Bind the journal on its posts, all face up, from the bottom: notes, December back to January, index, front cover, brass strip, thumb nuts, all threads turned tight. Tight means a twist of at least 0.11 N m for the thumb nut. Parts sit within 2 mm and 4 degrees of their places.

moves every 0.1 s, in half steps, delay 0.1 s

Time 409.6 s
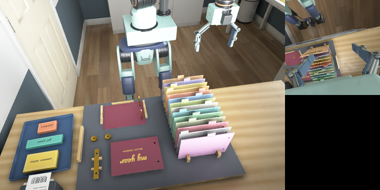C546 R568623434500600501599500516138e510505478

hold
R515496497497500500500
R537490494492500499500
R569482491482500495500
R600472486470502492500
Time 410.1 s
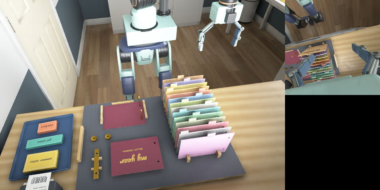C546 R573621433500600496599500516138e511505478

R611466491457502491500
R603462501448502488500
R582462513445502485500
R558468520448502485500
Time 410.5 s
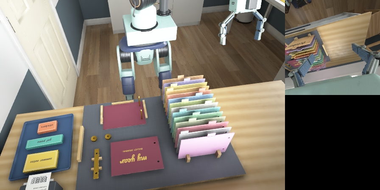C546 R595614431507593464599498515138e518506482

R538476520458502488500
R523482516469500490500
R511490509481500494500
hold
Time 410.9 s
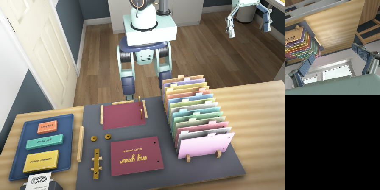C546 R603609435513579440599495515138e521505490

hold
R499500498
hold
B500499500
B500496500
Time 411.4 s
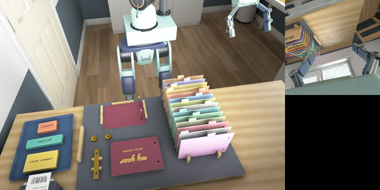C546 R603609435513578439599495515138e522505490

B500492500
B500487500
B501483500
B501480500
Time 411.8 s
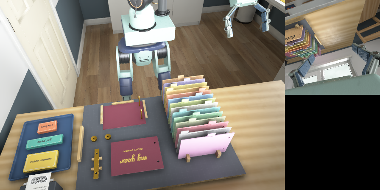C546 R600609435513578439599495515138e519505490

B501477500
B501473500
B501470500
B501467500
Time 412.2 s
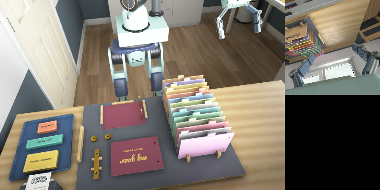C546 R590609433513578439599495515138e509505488

B501466500
B501464500
B501463500
B501461500
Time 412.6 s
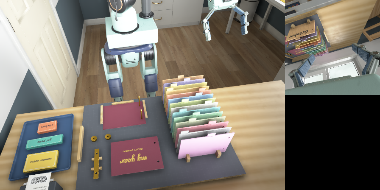C546 R576609430513578439599495515138e495505485

B501462500
B501462500
B502463500
B502463500
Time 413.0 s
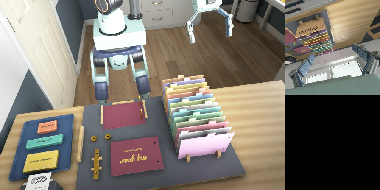C546 R559609426513578439599495515138e478505482

B501464500
B501467500
B501469500
B501472500
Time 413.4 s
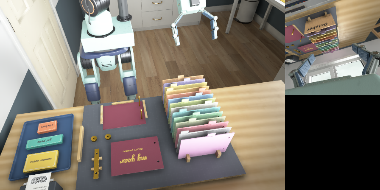C546 R544609423513578439599495515138e463505479

B501475500
B501478500
B500481500
B500485500
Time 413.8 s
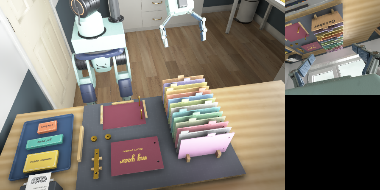C546 R533609421513578439599495515138e452505476

B500489500
B500493500
hold
hold
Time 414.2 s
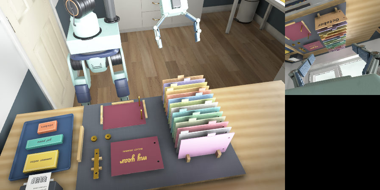C546 R528609420513578439599495515138e447505475

hold
hold
hold
R491506484510506493491
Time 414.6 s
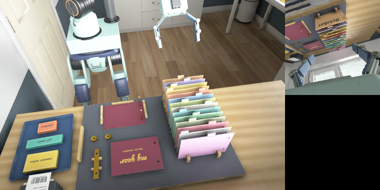C546 R528609420513578439599495515138e447505475

R483514465521512485472
R470522440536520475500
R464528428547524467462
R464526420548526464500
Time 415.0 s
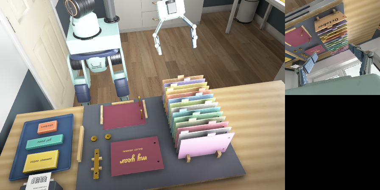C546 R525612413517585450598483504115e443505473

R465524419546528465469
R465526422548528464500
R462528422548526464500e464524410
R460528418550528463478e456536399
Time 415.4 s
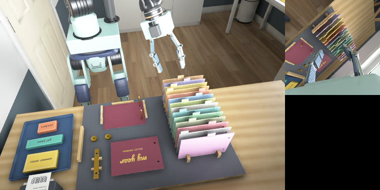C546 R517618397533591477589461474072e436506459

R462528419551528462500
R462528414553530460466
R461528413554530459500
R465534415553530458475
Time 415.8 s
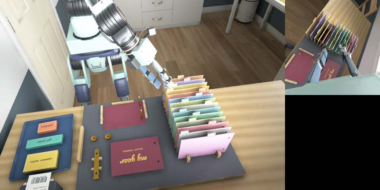C546 R509624379556583501567456441041e425517436

R472542415552530459500
R485554415553530460487
R500570420553530460500
R514586422553532460500
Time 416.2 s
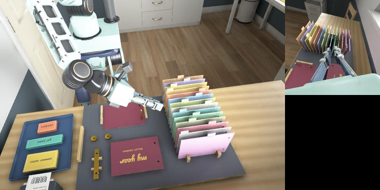C546 R503632360579559515539469413011e412541413

R523592425551530462500
R533580443540524470500
R543554470523516484500
R539526492508508494500
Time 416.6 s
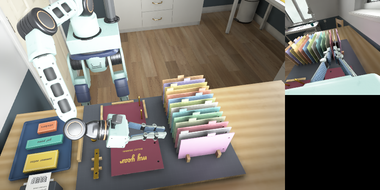C546 R507650344594530514515497401011e410577399

R523508501
hold
hold
R501500502500500500500
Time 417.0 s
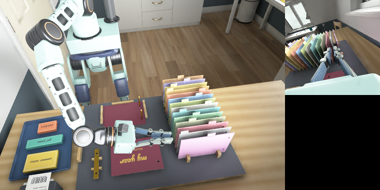C546 R511653343596527512512500401011e413583398

R508502501
R523506501
R534508503500498500500
R539508504
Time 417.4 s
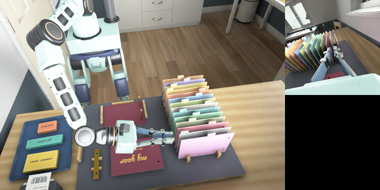C546 R514654343596526512512500401011e414583398

R537508504
R534508503
R523506501
R511504502
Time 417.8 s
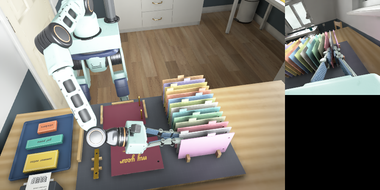C546 R521656344596526513513500401011e419586398

R501500502500500497500
hold
R499500498500500500489
hold
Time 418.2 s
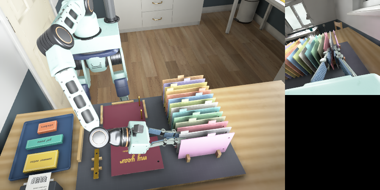C546 R523656345596525513513500401011e420587398

hold
hold
hold
hold
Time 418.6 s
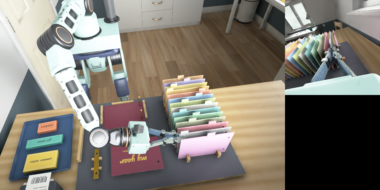C546 R523656344596526513513500401003e420587398

hold
hold
R498474501
R494444499
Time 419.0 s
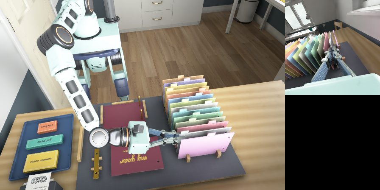C546 R523656344596526513513500401003e420587398

R479412498
R459400494
R424414490
R396440488
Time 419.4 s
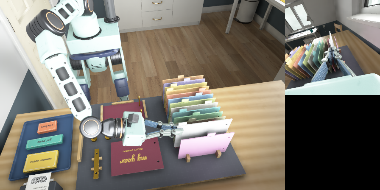C546 R518640344596526512512500401003e415573399

R379464485
R375478483
R372490482
R376500487504498499500
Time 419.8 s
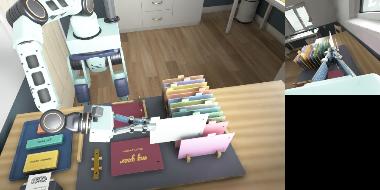C546 R494630340596526512513500401003e402566403

R393512507520500503500
R415518528537502508500
R442522546550504509500
R456524553559504510500
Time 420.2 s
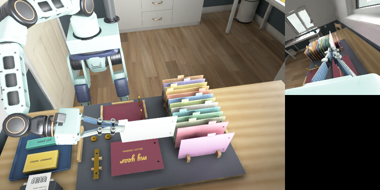C546 R471632342595527515512514402003e393566405

R464526557561502511500
R465524559560502512500
R464524557560502512500
R464524557560502512500
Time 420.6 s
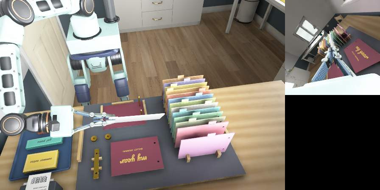C546 R462637354594526524506556417003e391565406

R464526557560502512500
R466524556559502510500e485512503
R464524557559504510500
R464524557559504510500
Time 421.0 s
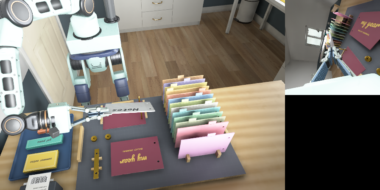C546 R454642366592521533498587450003e389566406

R464524557560502512500
R468528552555502512500
R480544534536502506500
R490556517518500502500
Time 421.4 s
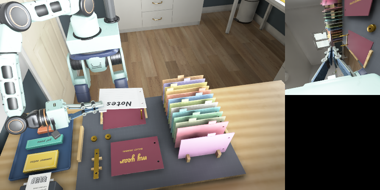C546 R446648378592514537489599491003e386569406

R498550504
R501536502
R500518500
hold
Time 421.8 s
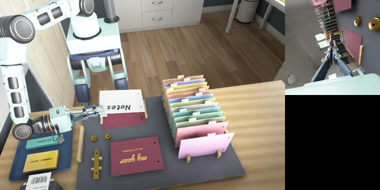C546 R445658380592511538488599499003e386579405

hold
hold
R500500500
R502504499
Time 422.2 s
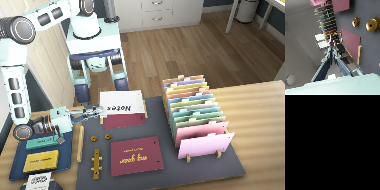C546 R445659380592512538488599499003e386579405

R500508497502500499500
R500510497
R499512498
R500512500
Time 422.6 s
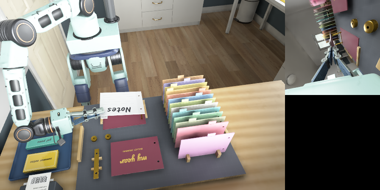C546 R445660379592511538488599499003e386581404

R500512500
R500510500
R500512500
R501512502
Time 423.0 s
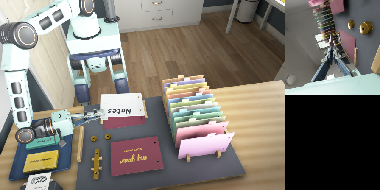C546 R445663379592511538488599499003e387583404

R501510502
R500506500
hold
hold
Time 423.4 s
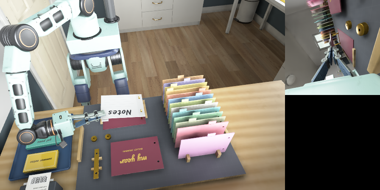C546 R445665380592511538488599499003e387585404

hold
R500514500500500503500
R502528499499500508528
R503532500498500511500
R503526500498500511500
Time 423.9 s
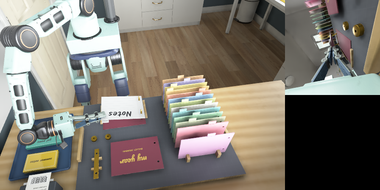C546 R446668379591514538485599499005e387586403

R503516500
R499506498
R479496491
R461484483
